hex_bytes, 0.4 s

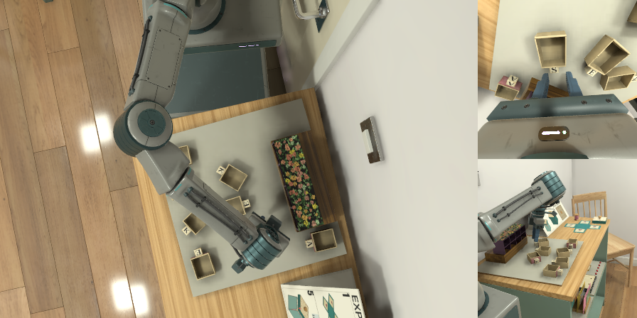R 65 1354 -76, 12 98 16, -80 0 60, 34. Camera 2214, -1 100 7, 100 1 0

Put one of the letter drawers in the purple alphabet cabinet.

7FC7D58137F47807F6B13
